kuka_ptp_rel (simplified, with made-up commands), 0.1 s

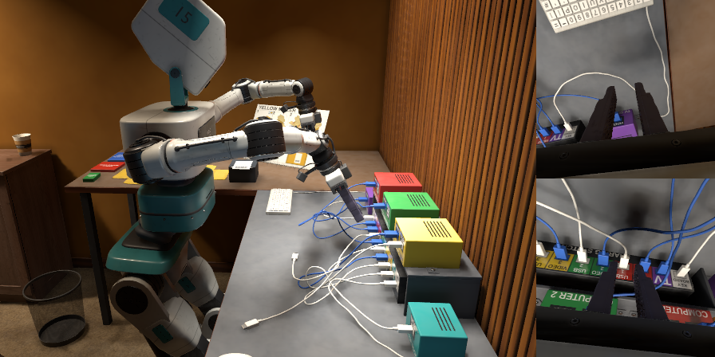R joints 104 13 -110 88 74 -66 80, 594 -17 108, 51 2 -86, -4 100 0, 26. L joints 120 67 -108 107 97 -87 34, 469 340 188, 21 -2 -98, 9 100 0, 30. Torso joints 312. Base. Camera 453 -1187 634, -10 94 -33, 99 10 -2

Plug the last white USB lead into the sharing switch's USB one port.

R: PTP_REL {A1 1.95, A2 3.43, A3 1.57, A4 4.79, A5 1.42, A6 0.10, A7 -3.88}
